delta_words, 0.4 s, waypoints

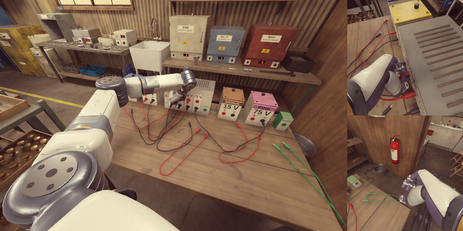R 523 241 108, 5 86 51, 100 0 -9, 22, tips 15 29 124, 21 65 126, 4 65 125, -12 66 122, -28 68 109. L 40 456 665, 36 85 38, 93 -29 -24, 0, tips 13 -36 105, 18 -57 109, 7 -45 63, -10 -43 56, -22 -41 51. Base. Head 39 41. Camera 545, 0 66 75, 100 0 0

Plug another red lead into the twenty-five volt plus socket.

R right 2 down 2 away 4 tipaway 0 close 1t500500500i500500500m500500500r500500500l500500500 L left 1 near 4 tipaway 0t501497499i501504498m500500500r500501500l500500500 B500500500
